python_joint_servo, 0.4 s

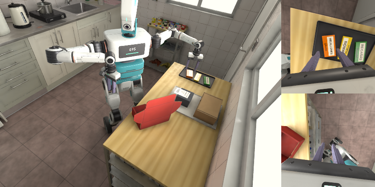R joints 118 58 -103 137 -72 87 -43, 299 -209 164, 0 0 -100, -87 -49 1, 32. L joints 95 125 -95 107 -93 90 -53, 170 616 78, 0 0 -100, 57 82 0, 73. Torso joints 329. Base. Camera 1111 -421 932, -64 35 -69, 41 91 8
right.servo_j([2.057, 1.019, -1.806, 2.391, -1.263, 1.520, -0.750])
right.gripper.move(0.032)
left.servo_j([1.657, 2.183, -1.659, 1.875, -1.624, 1.564, -0.916])
left.gripper.move(0.073)
torso.move(0.329)
base.move(0.000, 0.000, 0.000)

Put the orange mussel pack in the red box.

right.servo_j([2.047, 1.020, -1.814, 2.395, -1.278, 1.511, -0.748])
left.servo_j([1.670, 2.173, -1.809, 1.803, -1.662, 1.430, -1.008])
left.gripper.move(0.070)
torso.move(0.334)
